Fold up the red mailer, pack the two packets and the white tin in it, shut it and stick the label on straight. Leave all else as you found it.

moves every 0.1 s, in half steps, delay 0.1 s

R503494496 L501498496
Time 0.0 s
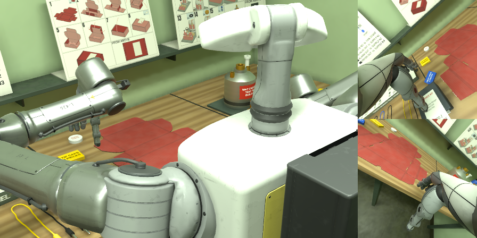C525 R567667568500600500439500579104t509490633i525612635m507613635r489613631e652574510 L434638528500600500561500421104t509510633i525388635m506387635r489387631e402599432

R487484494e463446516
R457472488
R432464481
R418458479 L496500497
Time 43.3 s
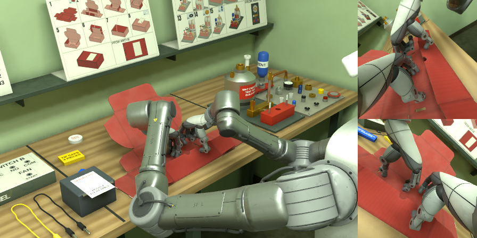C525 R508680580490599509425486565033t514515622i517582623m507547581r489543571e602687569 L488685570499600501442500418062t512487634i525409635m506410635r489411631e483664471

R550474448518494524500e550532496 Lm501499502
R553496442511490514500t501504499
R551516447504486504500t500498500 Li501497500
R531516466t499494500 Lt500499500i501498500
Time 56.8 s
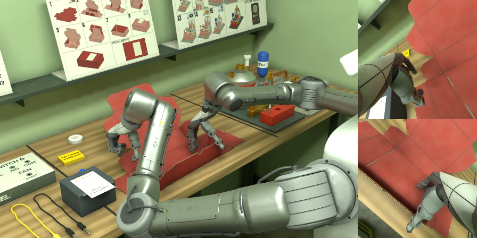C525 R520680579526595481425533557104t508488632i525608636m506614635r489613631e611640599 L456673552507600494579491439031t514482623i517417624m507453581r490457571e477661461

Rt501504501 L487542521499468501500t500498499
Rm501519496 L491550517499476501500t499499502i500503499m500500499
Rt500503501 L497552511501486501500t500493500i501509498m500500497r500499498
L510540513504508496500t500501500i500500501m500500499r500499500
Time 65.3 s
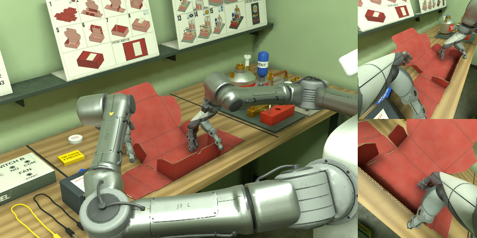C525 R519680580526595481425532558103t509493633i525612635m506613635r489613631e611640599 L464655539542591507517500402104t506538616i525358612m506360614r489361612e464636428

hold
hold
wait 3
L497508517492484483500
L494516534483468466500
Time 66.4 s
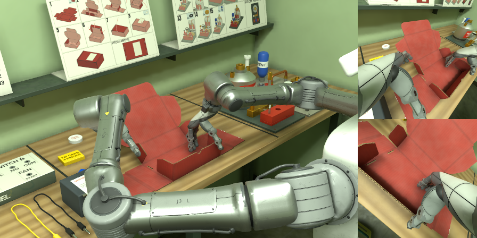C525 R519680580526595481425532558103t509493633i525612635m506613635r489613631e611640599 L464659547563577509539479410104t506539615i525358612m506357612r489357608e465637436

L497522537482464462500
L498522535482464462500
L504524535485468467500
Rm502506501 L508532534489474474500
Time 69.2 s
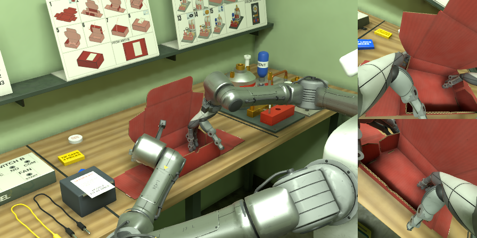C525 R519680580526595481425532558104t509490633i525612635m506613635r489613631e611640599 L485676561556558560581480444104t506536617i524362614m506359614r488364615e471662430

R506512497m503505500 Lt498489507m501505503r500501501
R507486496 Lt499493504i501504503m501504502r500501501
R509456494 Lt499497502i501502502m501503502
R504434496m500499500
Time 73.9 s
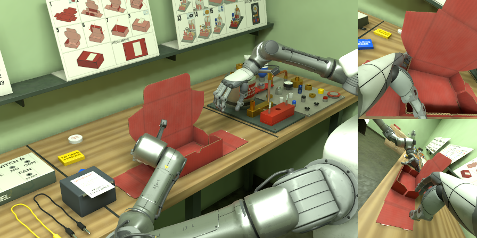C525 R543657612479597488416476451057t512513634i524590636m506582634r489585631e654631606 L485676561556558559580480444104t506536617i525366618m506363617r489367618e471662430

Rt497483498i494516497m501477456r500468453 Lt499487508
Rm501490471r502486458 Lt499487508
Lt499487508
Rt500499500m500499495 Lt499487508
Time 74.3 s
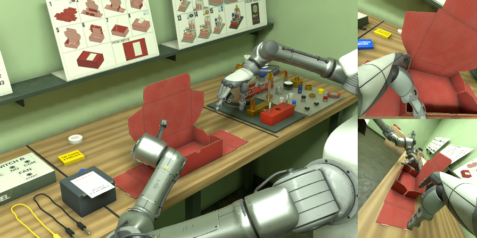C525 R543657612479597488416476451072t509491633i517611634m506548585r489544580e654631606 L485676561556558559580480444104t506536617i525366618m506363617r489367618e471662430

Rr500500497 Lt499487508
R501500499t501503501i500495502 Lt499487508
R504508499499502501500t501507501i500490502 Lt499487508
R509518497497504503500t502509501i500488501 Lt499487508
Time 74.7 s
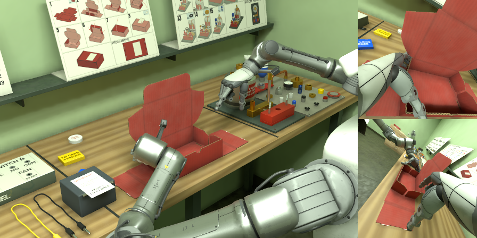C525 R543658612479597488416476451072t509491633i516611634m506547580r489543571e654631606 L485676561556558559580480444104t506536617i525366618m506363617r489367618e471662430

R513526499499506504500t502510500i500489500 Lt499487508
R511528500499506504500t502509500i500491498 Lt499487508
R510526499499506504500t502509497i500491494 Lt499487508
R510526499499506504500t502509494i500491491e521506496 Lt499487508
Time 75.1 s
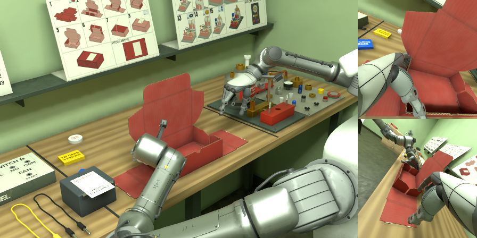C525 R545663612476596488415473454051t511504634i516595635m506547580r489543571e658634605 L485676561556558559580480444104t506536617i525366618m506363617r489367618e471662430

R513526499497508506500t502509491i500491490e521508496 Lt499487508
R513526499497506506500t503509491i500496495 Lt499487508
R511528497497506503500t501504495i500497497 Lt499487508
R510526499497506503500t501503497i500498499 Lt499487508
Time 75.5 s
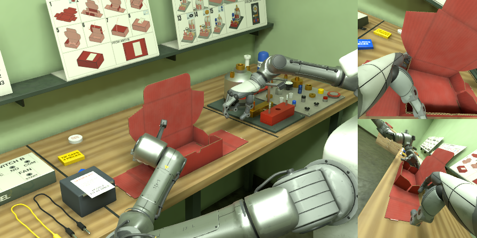C525 R547668611472595487414469459032t514516625i517583624m506547580r489543571e664636604 L485676561556558559580480444104t506536617i525366618m506363617r489367618e471662430

R510526499499506504500 Lt499487508
R513528499499506504500t500502499 Lt499487508
R511526497499506504500t499500503i500497500 Lt499487508
R511526497499506504500t500499500i500500501 Lt499487508
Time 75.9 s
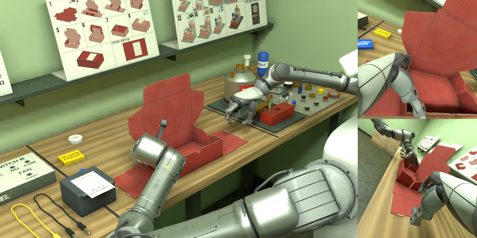C525 R549674611469594487413466463029t515519622i517581623m506547580r489543571e668639602 L485676561556558559580480444104t506536617i525366618m506363617r489367618e471662430

R510526499499506504500t500501499i500501500 Lt499487508
R510526499497506506500 Lt499487508
R507534499497504506500 Lt499487508
R504540499497502506500 Lt499487508
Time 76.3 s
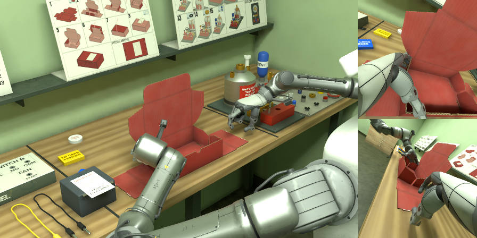C525 R551680611465593487413463468028t515519622i517581623m506547580r489543571e673642600 L485676561556558559580480444104t506536617i525366618m506363617r489367618e471662430

R501530499497502506500 Lt499487508
Lt499487508
R494502494t500500501 Lt499487508
R489502489 Lt499487508
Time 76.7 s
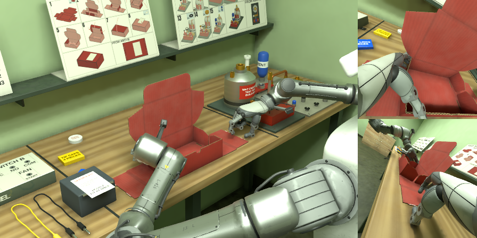C525 R552686611462591486414459470027t515521621i517581623m506547580r489543571e674646599 L485676561556558559580480444104t506536617i525366618m506363617r489367618e471662430

R486502486 Lt499487508
R486502486e487498504 Lt499487508
R490502490 Lt499487508
Lt499487508
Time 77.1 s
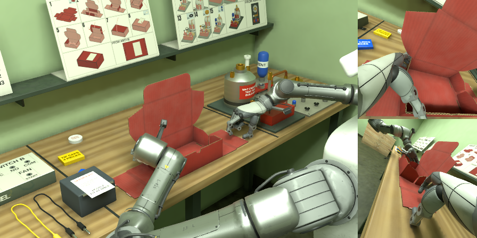C525 R550685609462592487414460470029t514518622i517581623m506547580r489543571e672645600 L485676561556558559580480444104t506536617i525366618m506363617r489367618e471662430

R496498493 Lt499487508
R496488493t501504501 Lt499487508
R494474491500500503500t501506500 Lt499487508
R493464490499500504500t501508500 Lt499487508
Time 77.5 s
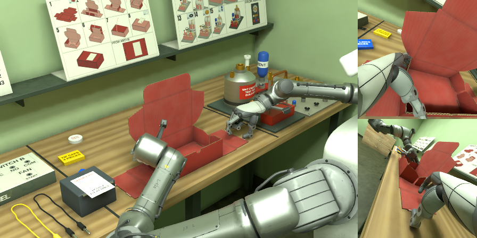C525 R549684609462592486414460470032t514515623i517581623m506547580r489543571e672645600 L485676561556558559580480444104t506536617i525366618m506363617r489367618e471662430

R489460489497500506500t502509499 Lt499487508
R486460486496500507500t502511499 Lt499487508
R480462480497500508500t502512498 Lt499487508
R475464474497500508500t502513498 Lt499487508
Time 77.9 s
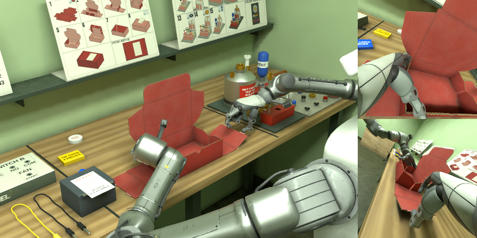C525 R548676607459590486415457470033t514514623i517581623m506547580r489543571e672642600 L485676561556558559580480444104t506536617i525366618m506363617r489367618e471662430

R468470470t502513498 Lt499487508
R466480469t501508500i500499500 Lt499487508
R490492493500500497500t500502501i500496500e490492504 Lt499487508
R528500526501500493500t500501501i500495500e511482500 Lt499487508
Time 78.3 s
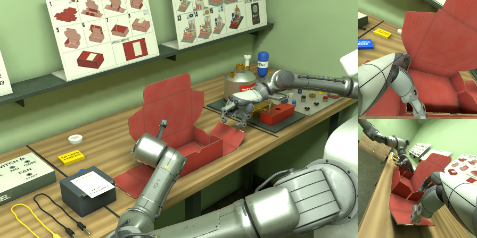C525 R542670602456589485416454470022t516526621i517581623m506547580r489543571e669641601 L485676561556558559580480444104t506536617i525366618m506363617r489367618e471662430

R548518540501500493500t500502501i500495500 Lt499487508
R544540536503500494500t500499500i500499500 Lt499487508
R527534521t500503499i500496499m500500499r500500499 Lt499487508
R510512507500500497500t500501500i500498500m500501500r500500501 Lt499487508
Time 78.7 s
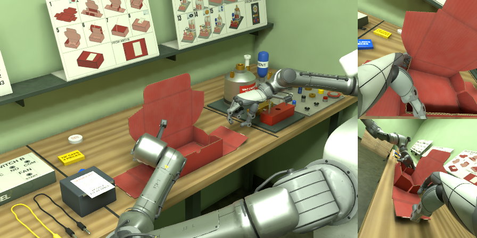C525 R550674609461591486414458470019t516526622i517576623m506547580r489543571e673640600 L485676561556558559580480444104t506536617i525366618m506363617r489367618e471662430

R501500501t500503500i500497500r500501500 Lt499487508
Rt500500501i500500501m500500501r500500501 Lt499487508
R500502500 Lt499487508
R504524501 Lt499487508
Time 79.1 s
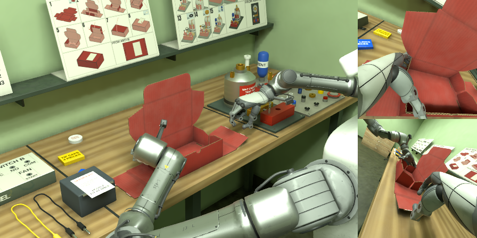C525 R551676610462591486414459470016t516528622i517574624m506547580r489544571e674640600 L485676561556558559580480444104t506536617i525366618m506363617r489367618e471662430

R510548504 Lt499487508
R503548497500500503500 Lt499487508
R490532487499500507500t500502500i500498500 Lt499487508
R485512481499500510500t500503499i500497499r500500499 Lt499487508
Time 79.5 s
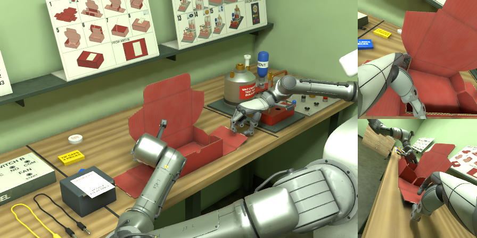C525 R552684610461591486414459470017t516527623i517574624m506547580r489543572e674645599 L485676561556558559580480444104t506536617i525366618m506363617r489367618e471662430

R486498483496500513500t500501500i500499500 Lt499487508
R490492487496500513500t500503500i500497500 Lt499487508
R494496491496500510500t500503499i500497499m500500499 Lt499487508
R496496493499500507500t500506498i501494497m500500497r500500498 Lt499487508
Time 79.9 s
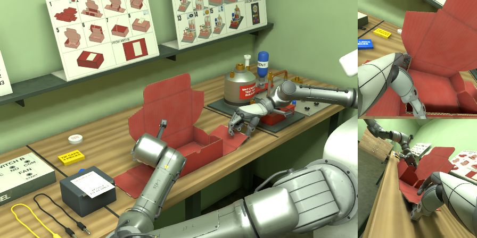C525 R549685607454587484418451471014t516529622i518572624m506547580r489543571e675650598 L485676561556558559580480444104t506536617i525366618m506363617r489367618e471662430

R497496494499500504500t500507498i501494497m500500496r500500497 Lt499487508
R499496493499500504500t500506498i501494498m500500496r500500497 Lt499487508
R500498494499500504500t500505499i501495499m500500497r500500497 Lt499487508
R500498497t500507499i501494499m500500497r500500497 Lt499487508
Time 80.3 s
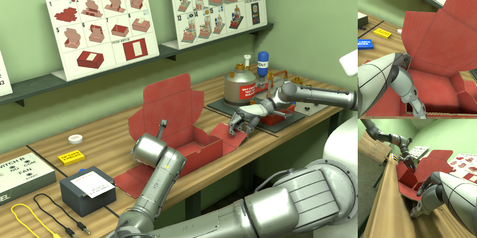C525 R548684606450585482420447472004t517535621i519566621m507546576r489543568e675652597 L485676561556558559580480444104t506536617i525366618m506363617r489367618e471662430

Rt500507499m500500497r500500497 Lt499487508
R501498499t500506499i500496499m500500497r500501497 Lt499487508
Rt500506499i500496500m500500497r500501497 Lt499487508
Rt500506499i501495499m500501497r500501497 Lt499487508
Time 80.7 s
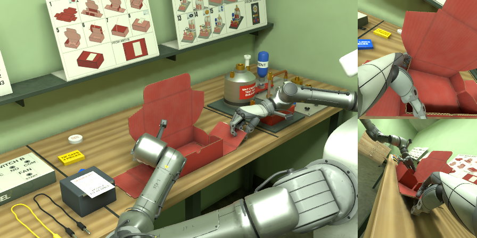C525 R548684605449584482421446472000t518540620i520561620m507546572r489544564e675652597 L485676561556558559580480444104t506536617i525366618m506363617r489367618e471662430

R501498499t500506499r500501498 Lt499487508
R497482494t500507498i501494498m500501499e496480507 Lt499487508
R489458489501500496500t500507498m500501499r500502499e490464513 Lt499487508
R478440480504500490500t500507498i501493498e476444521 Lt499487508
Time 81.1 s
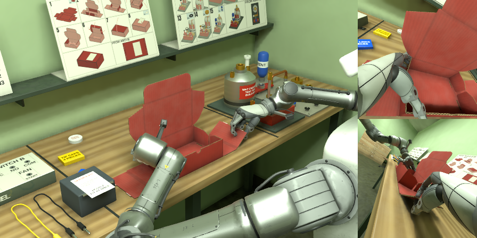C525 R548682605449584482421446472000t518541621i520560622m507548569r489545561e676650597 L485676561556558559580480444104t506536617i525366618m506363617r489367618e471662430

R466434471507500482500t500507497i501493497e463434525 Lt499487508i499505503
R456436461510500470500t500508497 Lt499487508
R448442453513500462500t501509497i501494497 Lt499486509
R440456447516500456500t501510497 Lt499486508
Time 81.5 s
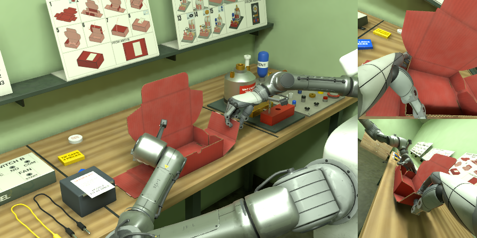C525 R542670600461591486414459469000t518541622i520557622m507548568r489547560e668637602 L485676561556558559580480444104t506537616i526364617m506362616r489367618e471662430

R435470443519502451500t501510497 Lt499487508
R437486444519502451500t501511496 Lt499487508
R442500450517502455500t501511497 Lt499487508r500501501
R463506466510502470500t501511497 Lt499487508
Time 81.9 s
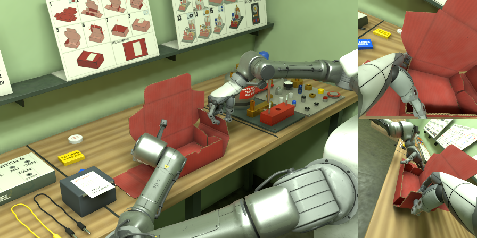C525 R530662589495600499406495467000t518540622i520558622m507548568r489547560e642624606 L485676561556558559580480444104t506536617i525366618m506363617r489367618e471662430

Lt499487508
Lt499487508
R503508500500500500500 Lt499487508
Lt499487508
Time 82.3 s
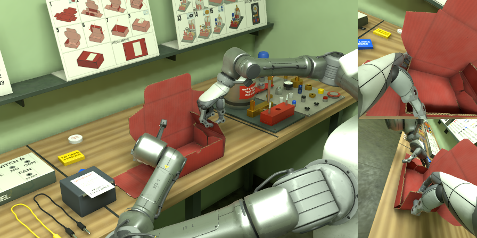C525 R526662585508600504406509467000t518539623i520558623m507548568r489547560e631621605 L485676561556558559580480444104t506536617i525366618m506363617r489368619e471662430

R503510500499500501500t501510496i501494497 Lt499487508
R521514516490500518500t500504499i500498499 Lt499487508
R546518536483500537500t500500501i500501500 Lt499487508
R565524551478500547500t500500501e637552500 Lt499487508
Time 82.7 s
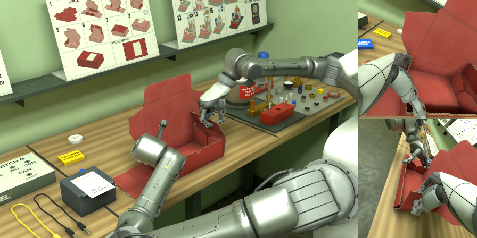C525 R527662586503600502406504467000t518539622i520558623m507549568r489547560e635622606 L485676561556558559580479444104t506536617i526366618m506363617r489368619e471662430

R567526557478500549500t500499500e637552488 Lt499487508
R563510553484500541500i500501499e610534484 Lt499487508
R555488547490500527500t500497500i500502500 Lt499487508
R542464546494494514500t499495500i499507501m500499503r500499503 Lt499487508
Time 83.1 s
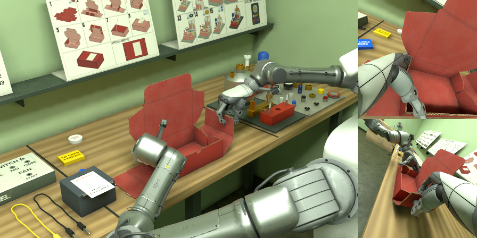C525 R539665597471595489411469468000t517537623i520560623m507548568r489547560e662631604 L485676561556558559580480444104t506536617i525366618m506363617r489368619e471662430

R531446548496486504500t499492500i499510501m500499506r500497506 Lt499487508
R518438555499470499500t499492499i498511500m500500506r500497507 Lt499487508
R509438561500456500500m500500507r500499506 Lt499487508
R502458542500464500500m500500506r500500504 Lt499490507i499503502
